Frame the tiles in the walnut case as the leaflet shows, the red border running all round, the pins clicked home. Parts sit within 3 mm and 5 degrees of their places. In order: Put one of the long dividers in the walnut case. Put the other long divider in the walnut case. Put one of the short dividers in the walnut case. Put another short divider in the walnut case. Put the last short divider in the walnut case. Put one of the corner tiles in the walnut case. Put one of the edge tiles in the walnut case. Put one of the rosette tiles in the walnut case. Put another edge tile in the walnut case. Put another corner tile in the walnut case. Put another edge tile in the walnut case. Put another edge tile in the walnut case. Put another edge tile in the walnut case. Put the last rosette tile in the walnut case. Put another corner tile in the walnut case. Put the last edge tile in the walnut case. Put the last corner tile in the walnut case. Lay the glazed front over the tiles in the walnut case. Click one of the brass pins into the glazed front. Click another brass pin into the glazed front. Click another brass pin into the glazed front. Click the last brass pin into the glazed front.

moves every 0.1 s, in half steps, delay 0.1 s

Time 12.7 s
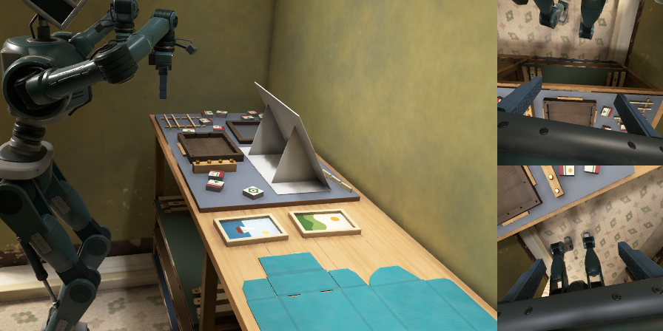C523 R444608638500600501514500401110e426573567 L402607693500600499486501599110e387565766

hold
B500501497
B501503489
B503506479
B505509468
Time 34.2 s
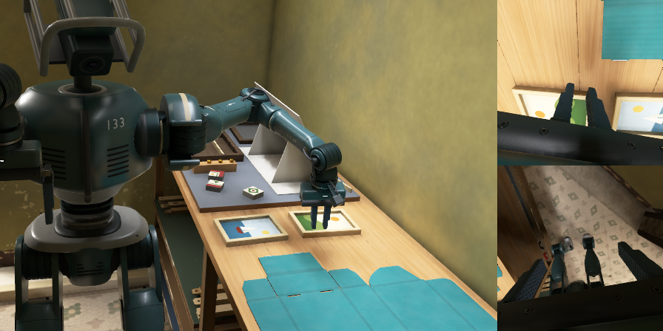C523 R416608426501600500405500470110e344574432 L567670559508598517401510493020e511603604

L551500600508488495500e483492508
L549500599509488496500e490494505
L549498599509488496500e500498500
L550498597507488497500e500500500
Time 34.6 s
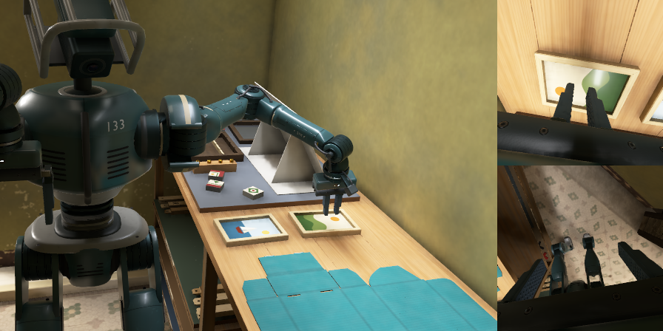C523 R416608426501600500405500470110e344574432 L576670579509597523402512485020e509602605

L549500599507488497500e507504497
L546502600509488496500
L544500599509488496500
L542500602508486498500
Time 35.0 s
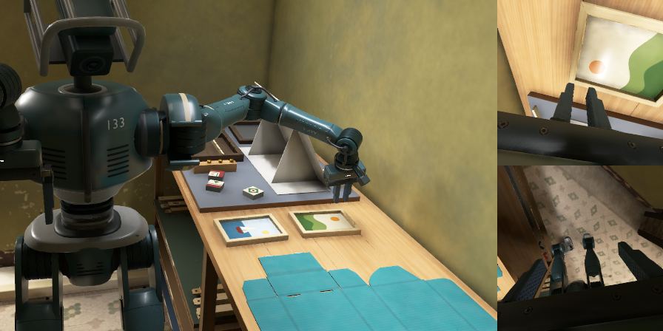C523 R416608426501600500405500470110e344574432 L588670603508595530404516476020e512602604

L540500603508488498500e526512485
L536500605509488496500
L524500605508488498500
L515500604508488498500
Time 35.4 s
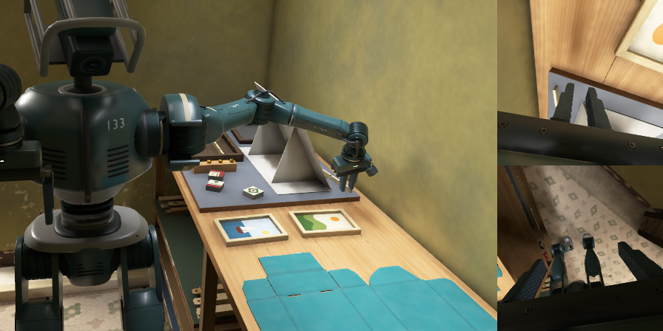C523 R416608426501600500405500470110e344574432 L594670623506593536407518469020e516604601

L507500594508490498500
L499500580508492498500
L498500556506494499500
L500502533503496499500
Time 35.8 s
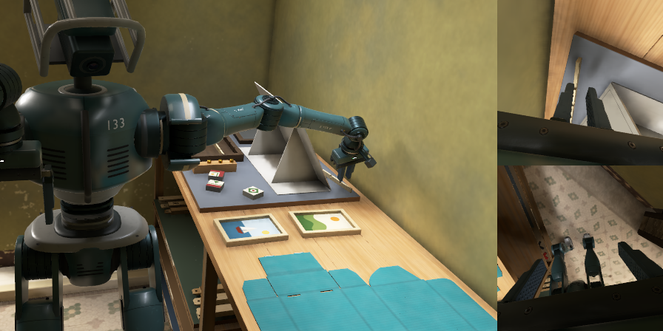C523 R416608426501600500405501470110e344574432 L595670644504591541409521463020e523607596

L501502513
L501500503
hold
hold
L502508501504500500500
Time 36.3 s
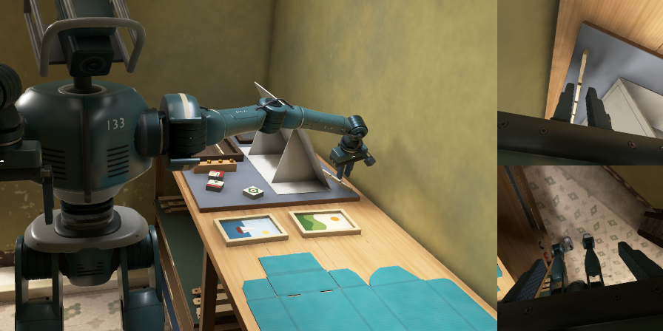C523 R416608426501600500405500470110e344574432 L595670645504591542410521462020e524608595

L504516505508500503500
L506524506511500505500
L507526507515500507500
L506526506510500506500
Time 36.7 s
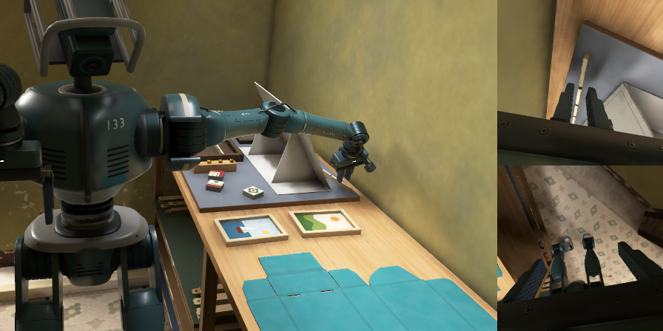C523 R416608426501600500405500470110e344574432 L596674647501588548409521464020e526610592

L504524500
L500514500
hold
hold
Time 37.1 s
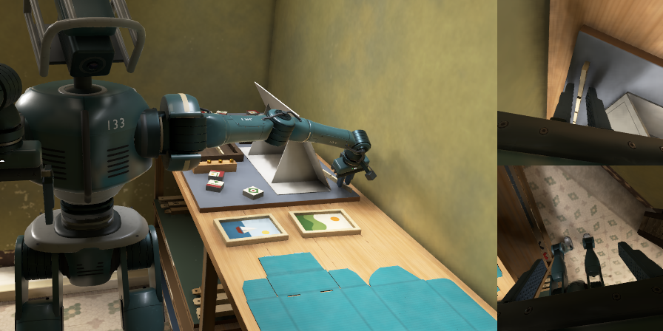C523 R416608426501600500405500470110e344574432 L596678647500586550409520464020e530614588

hold
L500500500500500500480
hold
hold
hold
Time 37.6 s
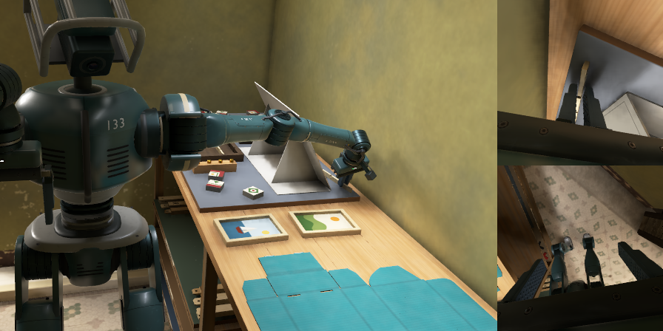C523 R416608426501600500405500470110e344574432 L596677647500586550409520464005e530614588

hold
hold
L500498500
L500486500
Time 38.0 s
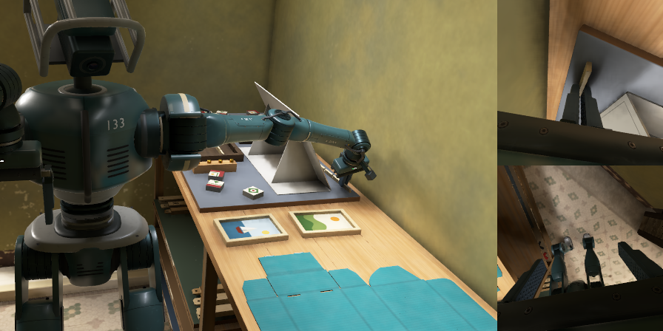C523 R416608426501600500405500470110e344574432 L596677647500586550409520464005e530614588

L501476494500502500500
L500476469500506500500e468474532
L499482441500512500500
L497484418499516502500
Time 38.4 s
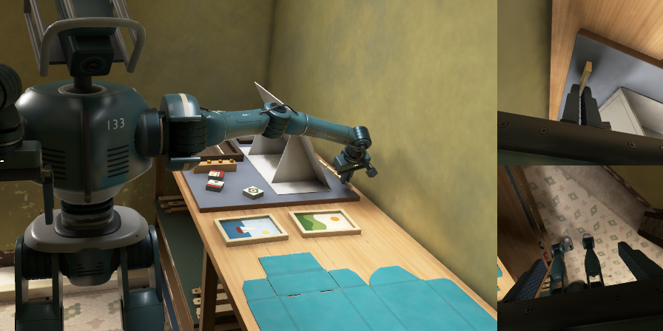C523 R416608426501600500405500470110e344574432 L596673642501587550408520467005e527610592

L498488402498520503500
L498490390498522503500e480476516
L499492388498522503500e487484509
L496494389499522506500e497486501
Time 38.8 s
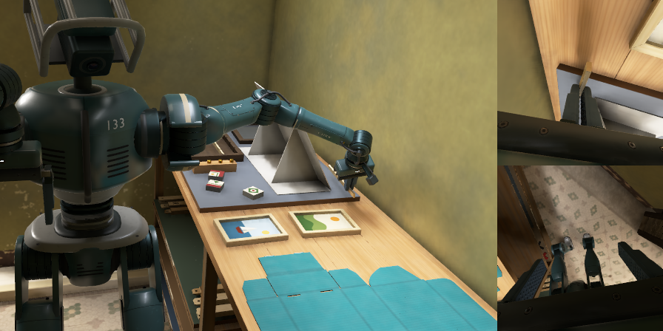C523 R416608426500600500405500470110e344574432 L596670618508587549403518484005e519602598

L495496388499522506500e505490496
L492502389499520506500e510494492
L487508393499518506500e515492488
L474512394499514506500e517500487
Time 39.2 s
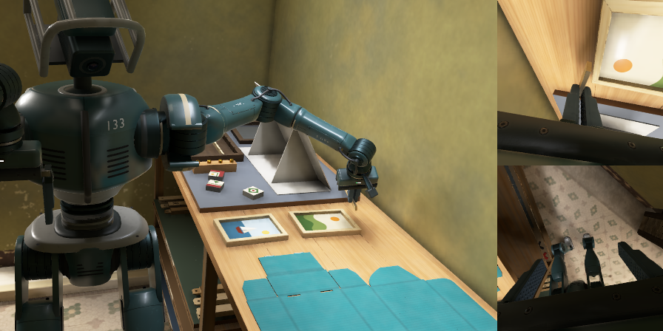C523 R416608426501600500405500470110e344574432 L594671594512588547401514499005e521600597

L462512398500506504500
L452510404500498504500
L445508407500492504500e521502482
L441504406500490504500e521510482
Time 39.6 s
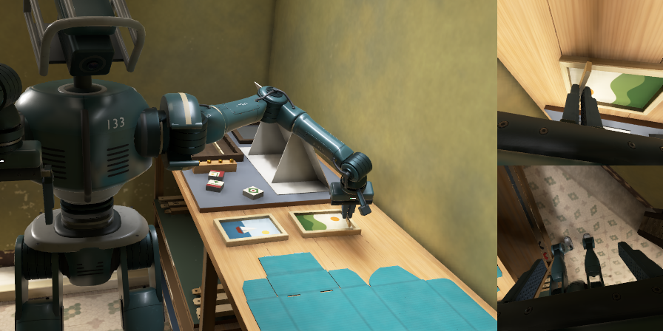C523 R416608426501600500405500470110e344574432 L584673573509588546401511499005e525600594

L440504408500488504500e525512478
L439502410499486502500e530512471
L437502409499486502500e530508467
L436502410499484502500e534510460
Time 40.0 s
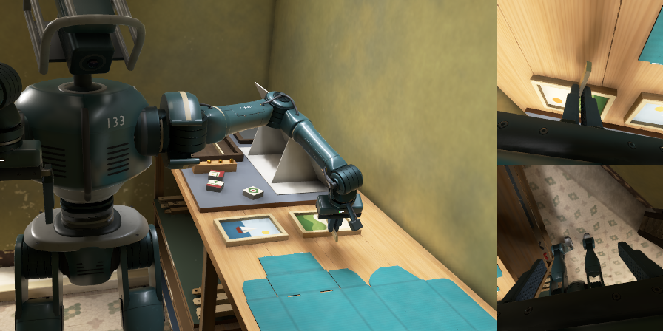C523 R416608426501600500405500470110e344573432 L572673555504588547401510491005e529602590

L436500410499484502500e538514458
L436500410499484502500
L437500409498484503500
L436498410500484504500
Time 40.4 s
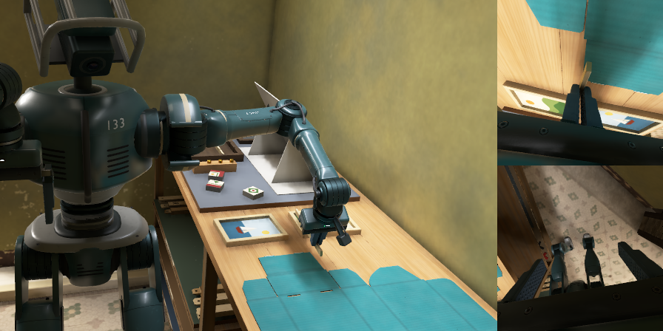C523 R416608426501600500405500470110e344574432 L556674533497589546403508478005e539604578

L436496410499484502500
L443498422499488502500
L454500438499492502500
L462502448498492503500
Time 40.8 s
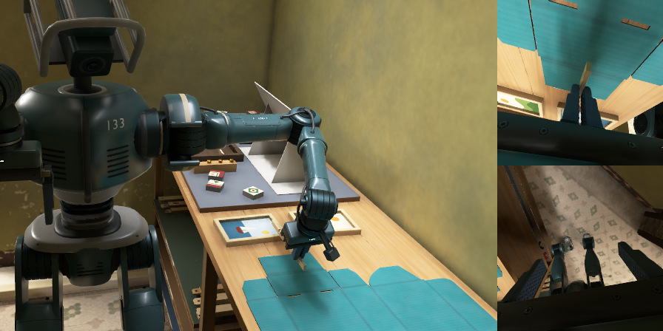C523 R416608426501600500405500470110e344574432 L545673518492589545405507470005e545605567

L464502452498492503500
L458498443498492503500
L447492427499490502500
L443484414501490503500
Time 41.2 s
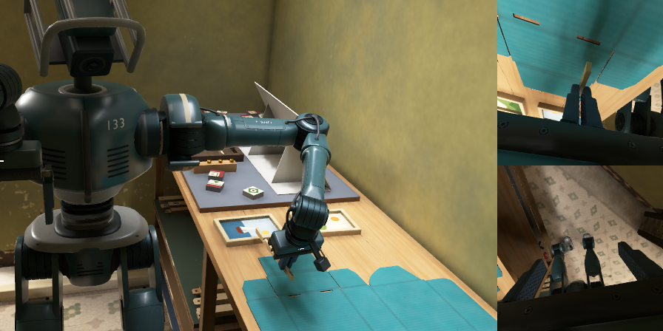C523 R416608426501600500405500470110e344574432 L534673503487589543407505463005e550605552

L442478412500492504500
Re500500500 L446472417497494505500e507490417
L452468423497498505500
L463470439
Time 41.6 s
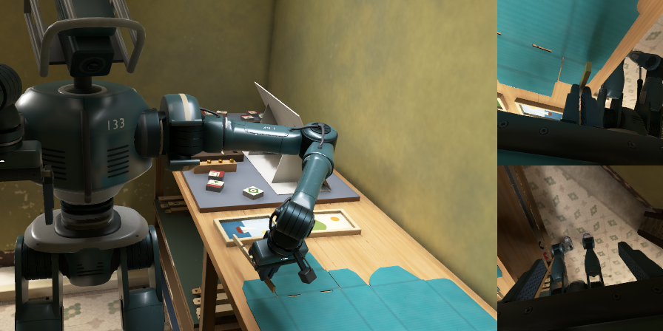C523 R416608426500600500405500470110e344574432 L524668487483589542409502459005e551605537

L474480458498500503500
L488490478
hold
L500500500
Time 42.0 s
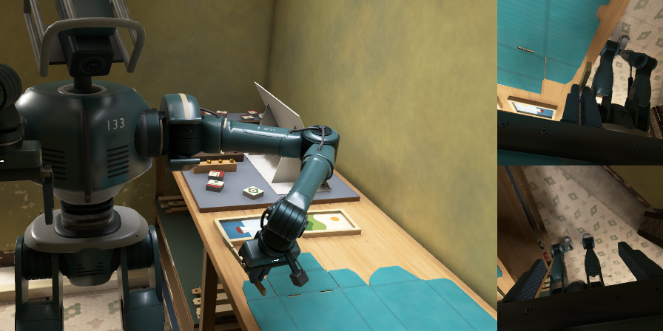C523 R416608426501600500405500470110e344574432 L519664479481589541409500459005e551603528

hold
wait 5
B499500502
B494501511
L499500502 B487502527
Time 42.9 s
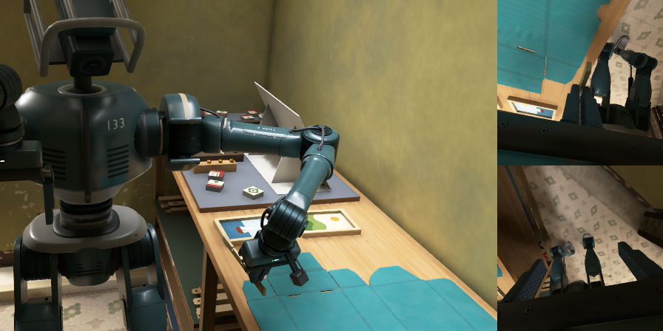C523 R416608426501600500405501470110e344574432 L519664480481589541409500458005e551603528

B479503545
B474503557
B471503564
B471503563
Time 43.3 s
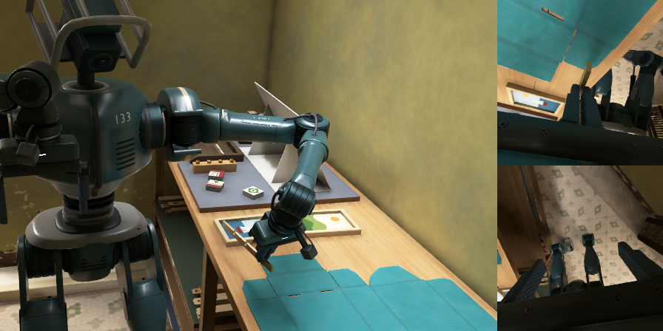C523 R431608439501600500411500454110e359574433 L523664509474589537417500444005e547603562

B474503556
B480502544
B488501528
B495501513
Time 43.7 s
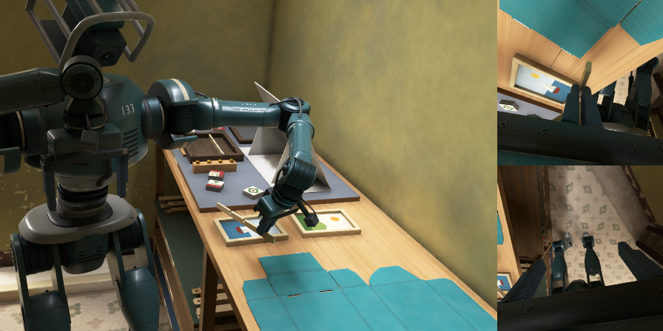C523 R441608450500600500418500443110e369574434 L523664532470589533425499434005e540603586

B495503513
B489506527
B481509545
B475511558
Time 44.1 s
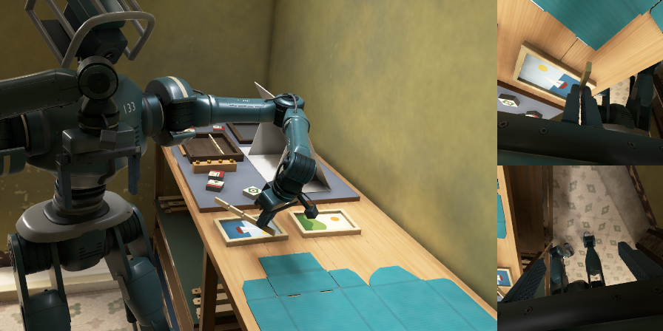C523 R447608455501600500422501438110e375574436 L523664542468589532430500429005e537603596

B472512563
L500500500 B473512562
B477510554
B483508542
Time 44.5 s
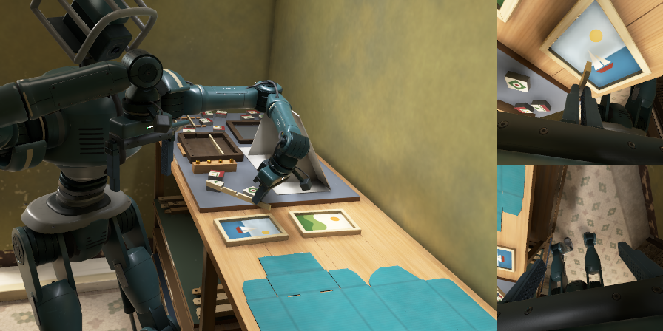C523 R461608479500600500436500423110e397574445 L519664580462589524445499416005e520603638

B490505524
B496502511
B495504515
B490510532
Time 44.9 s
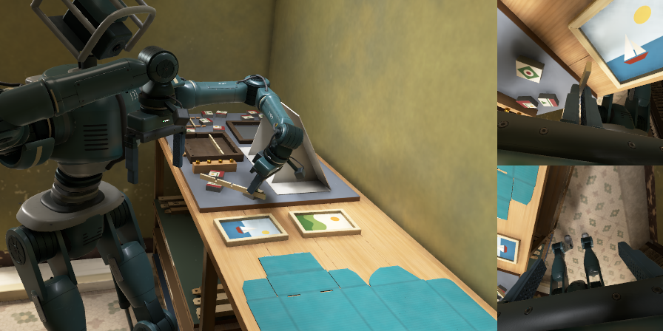C523 R465608485501600500440501420110e403574449 L517664589461589522450500413005e514603648

B483516549
B479519560
B477520564
B478518561
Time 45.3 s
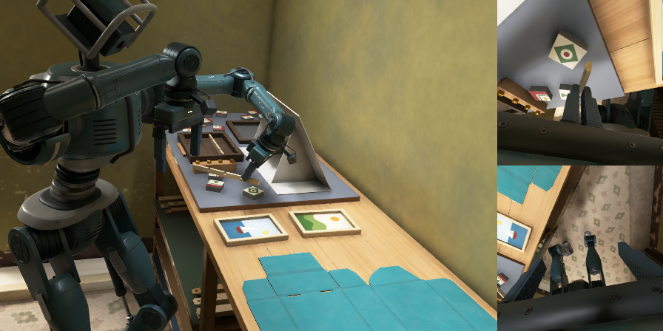C523 R476608509500600500455500411110e421574461 L509664619457589515466500406005e497603676

B482515551
B487511538
B494506520
B497504510
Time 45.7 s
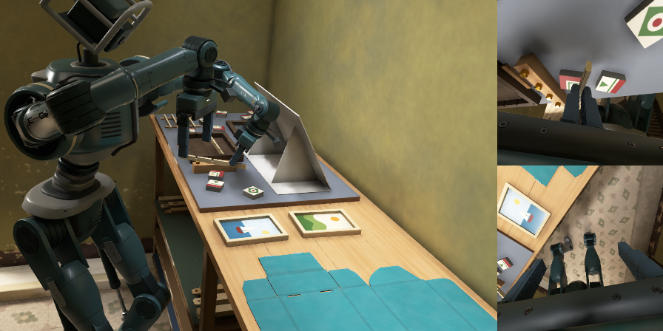C523 R480608525500600500465500406110e430574471 L501664639456589510477499403005e483603693

B496507517
B492514535
B488521551
B486525561
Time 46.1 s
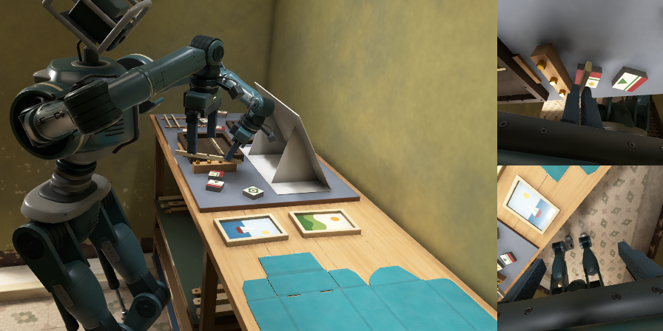C523 R485608539500600501475501403110e441574481 L494664654455589506486500401005e470603708

B485526564
B486524559
B488520549
B491514534
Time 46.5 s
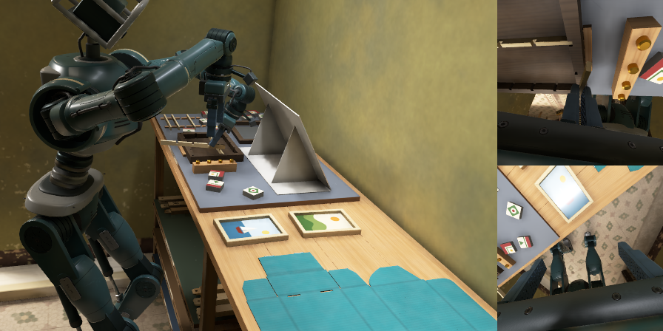C523 R489608567500600500492500400110e457574502 L478664683455589498504499400005e445603730

B496506516
hold
hold
hold
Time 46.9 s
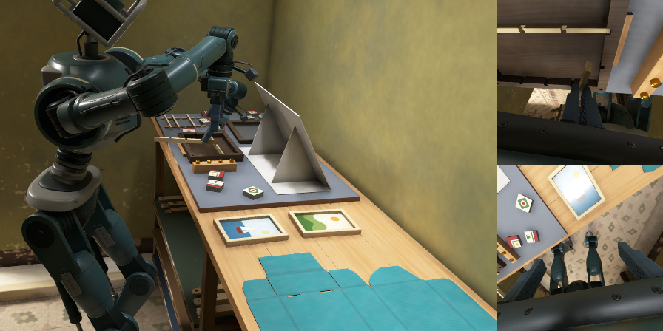C523 R490608571500600500495500400110e458574506 L475664686455589497507500400005e441603733

hold
hold
hold
L497502505500490500500
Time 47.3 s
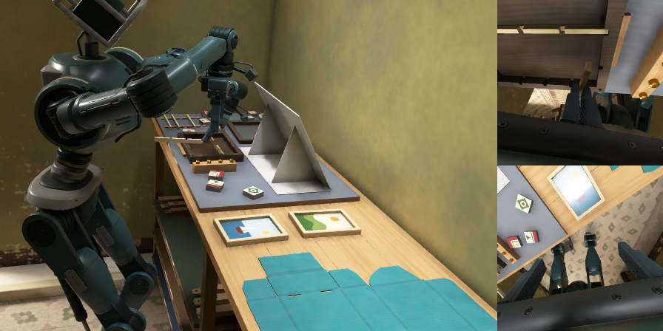C523 R490608571500600500495500400110e458574506 L475664686455589497507500400005e441603733

L493504515500476500500
L490508531500452500500
L485510544500432500500
L481512553500418500500
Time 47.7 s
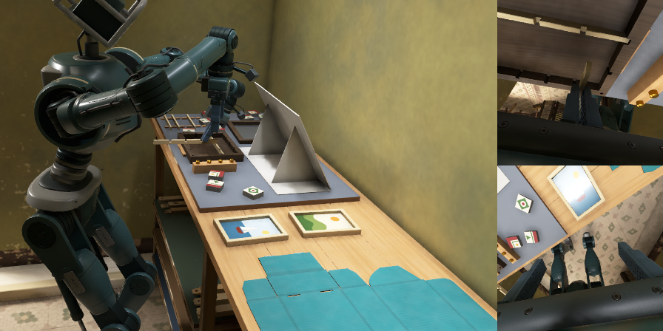C523 R490608571500600501495501400110e458574506 L473666692458589482539500408005e431604738

L482510560500410500500
L483506564500406500500
L484502566500404500500
L484500566502406500500e395502497
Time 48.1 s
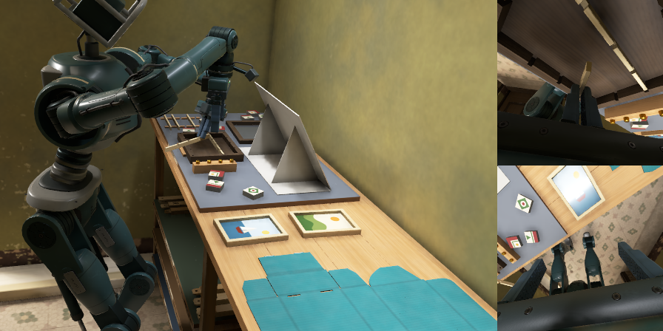C523 R490608571500600501495501400110e458574506 L469667706480589459589500455005e408604741

L486500567502408500500e400506490
L487502563500414500500e409504487
L488502557500424500500e426502485
L492508539500446500500
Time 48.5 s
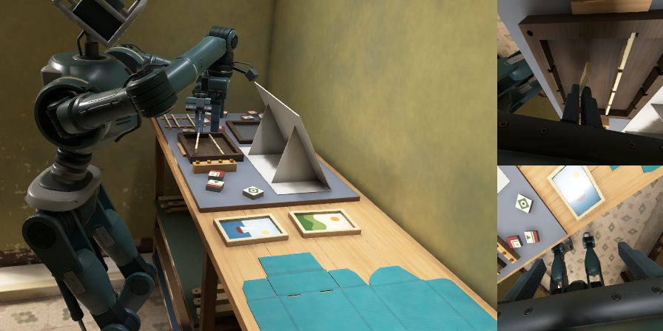C523 R490608571500600500495500400110e458574506 L466667720508589456598500518005e388605739

L498512522500470500500
L500510510500488502500
L499504504
hold
